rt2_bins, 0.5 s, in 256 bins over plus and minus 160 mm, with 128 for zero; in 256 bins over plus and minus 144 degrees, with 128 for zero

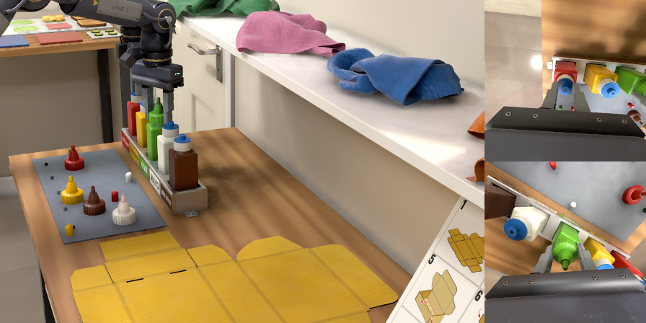R 587 28 145, -1 0 -100, -56 83 0, 43. L 587 204 161, 0 0 -100, 0 -100 0, 26. Base. Camera 160 -1517 678, 35 86 -37, 93 -38 0

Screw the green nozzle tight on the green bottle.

0 128 128 130 128 128 129 124 128 128 128 128 128 128 196 128 128 128
